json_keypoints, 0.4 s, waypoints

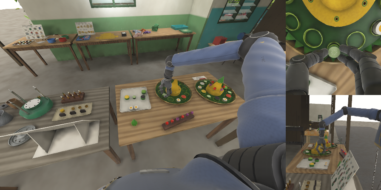R 766 -396 837, 0 0 -100, -91 -42 0, 27, tips 0 -26 176, 15 25 178, -15 24 178. Base. Camera 132 -22 1549, 68 -16 -72, -23 -97 0
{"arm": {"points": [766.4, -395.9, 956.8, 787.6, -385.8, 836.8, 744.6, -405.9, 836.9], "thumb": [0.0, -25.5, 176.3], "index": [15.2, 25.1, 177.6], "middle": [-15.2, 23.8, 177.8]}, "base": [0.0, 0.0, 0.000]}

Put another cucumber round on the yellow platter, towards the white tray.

{"arm": {"points": [765.7, -393.8, 937.5, 780.6, -386.7, 817.4, 750.1, -401.0, 817.5], "thumb": [0.0, -24.5, 175.8], "index": [15.2, 24.6, 177.1], "middle": [-15.2, 23.3, 177.3]}}
